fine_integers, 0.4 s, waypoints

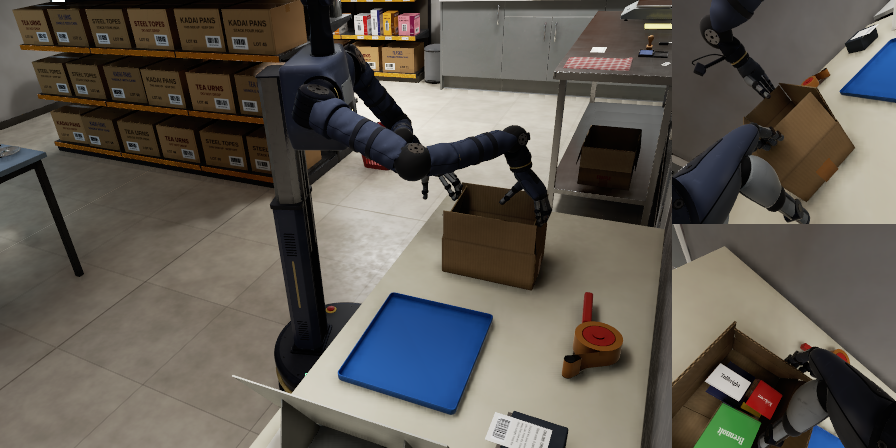R 639 -175 980, -32 9 -94, 91 -26 -33, 96, tips 15 -12 123, 22 106 124, 4 108 125, -13 107 121, -28 102 104. L 398 -39 948, 23 -13 -96, -84 48 -26, 96, tips 15 12 123, 21 -106 124, 4 -107 125, -12 -104 122, -28 -104 102. Base. Camera 502 -1657 1786, -24 84 -49, 97 22 -9
63930,-17522,98022,-22859,-17189,2900,9600,1498,-1200,12304,2163,10632,12389,422,10755,12507,-1263,10672,12116,-2769,10190,10358,39775,-3866,94773,-14944,25892,-3506,9600,1467,1182,12310,2147,-10554,12407,394,-10665,12500,-1205,-10415,12243,-2785,-10422,10229,0,0,0

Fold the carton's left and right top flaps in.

59144,-16181,95960,-22992,-17336,2792,9144,1505,-1221,12349,2055,10499,12427,414,10620,12534,-1264,10661,12154,-2836,10472,10178,44428,-5805,91841,-15452,24114,-5259,9600,1469,1184,12322,2144,-10568,12402,375,-10665,12480,-1309,-10825,12127,-2837,-10402,10252,-17,0,-2
